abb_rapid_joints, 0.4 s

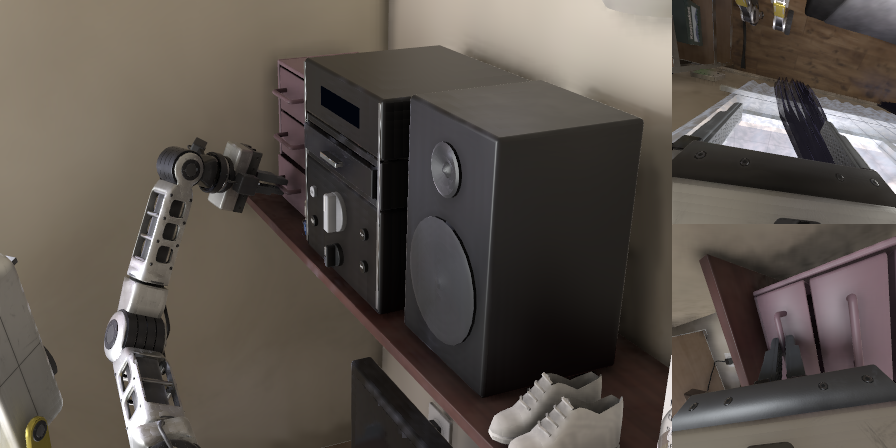R joints 101 1 25 67 100 85 -78, 472 -536 624, 25 -90 -37, 0 -38 93, 7. L joints 166 17 -147 60 -24 115 -160, 376 222 580, 0 0 -100, 0 100 0, 110. Torso joints 470. Camera -1048 -1 1208, 85 -36 -38, -39 -92 0
T_ROB_R: MoveAbsJ [100.8,1.1,25.3,67.2,99.9,84.9,-78.2], vmax, fine, tool0;
T_ROB_R: g_MoveTo 7.3;
T_ROB_L: MoveAbsJ [166.1,17.2,-146.7,60.0,-24.3,115.2,-160.2], vmax, fine, tool0;
T_ROB_L: g_MoveTo 110.0;
Set_torso [470.5];

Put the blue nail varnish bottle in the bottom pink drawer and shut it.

T_ROB_R: MoveAbsJ [99.8,0.4,23.7,68.3,100.1,87.3,-77.8], vmax, fine, tool0;
T_ROB_R: g_MoveTo 0.2;
T_ROB_L: MoveAbsJ [166.0,17.2,-146.6,59.8,-24.3,115.3,-160.3], vmax, fine, tool0;
